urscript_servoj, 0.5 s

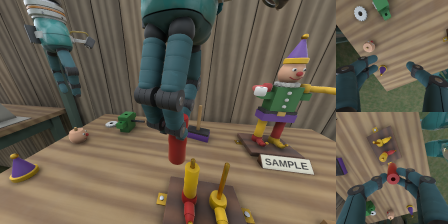R joints 115 26 -81 106 -77 80 107, 316 82 994, 0 1 -100, -100 7 0, 16, tips 0 -17 145, 12 17 146, -12 16 146. L joints 85 106 -73 120 -75 82 -71, 358 402 1002, 0 0 -100, -26 -97 0, 60, tips 0 39 146, 12 -38 147, -12 -38 146. Torso joints 470. Base. Head 25 22. Camera 192 39 1058, 84 39 -38, 42 -91 0
servoj([2.0121, 0.4624, -1.4108, 1.8533, -1.3390, 1.3877, 1.8618]) # right
rq_move(223) # right
set_thumb([0.000, -0.017, 0.145]) # right
set_index([0.012, 0.017, 0.146]) # right
set_middle([-0.012, 0.016, 0.146]) # right
servoj([1.4864, 1.8488, -1.2699, 2.0924, -1.3174, 1.4266, -1.2439]) # left
rq_move(134) # left
set_thumb([0.000, 0.039, 0.146]) # left
set_index([0.012, -0.038, 0.147]) # left
set_middle([-0.012, -0.038, 0.146]) # left
set_torso([0.470])
set_base([0.000, 0.000, 0.0000])
set_head([0.4362, 0.3874])

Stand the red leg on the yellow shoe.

servoj([1.9518, 0.6887, -1.4105, 1.9276, -1.3413, 1.4129, 1.7527]) # right
rq_move(253) # right
set_thumb([0.000, -0.007, 0.141]) # right
set_index([0.012, 0.009, 0.144]) # right
set_middle([-0.012, 0.009, 0.144]) # right
servoj([1.4860, 1.8495, -1.2702, 2.0918, -1.3177, 1.4266, -1.2453]) # left
rq_move(133) # left
set_thumb([0.000, 0.040, 0.146]) # left
set_base([0.000, 0.000, -0.0004])
set_head([0.4342, 0.3873])
